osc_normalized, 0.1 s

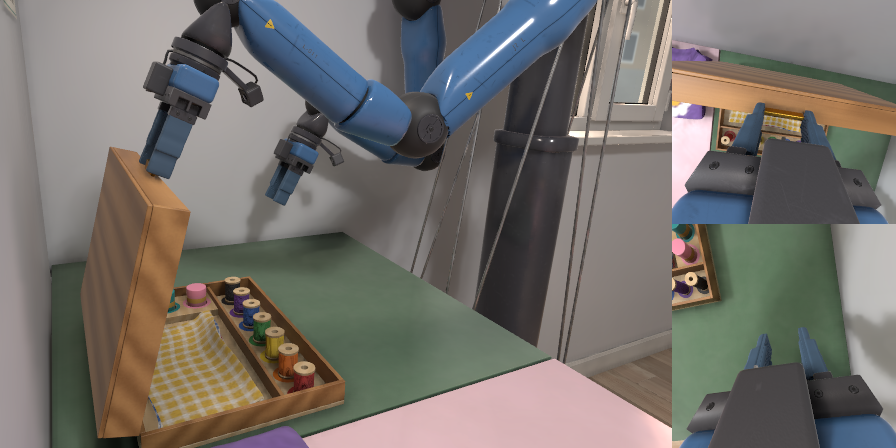R 409 -209 147, 46 0 -89, 0 -100 0, 38. L 709 126 291, 40 0 -92, 0 -100 0, 50. Base. Camera 814 795 410, -46 -84 -29, -88 47 5

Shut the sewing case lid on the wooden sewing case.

[0.000, 0.000, 0.000, 0.000, 0.000, 0.000, 0.19, -0.006, 0.001, -0.003, 0.000, 0.000, 0.000, 0.15, 0.000, 0.000, 0.000]
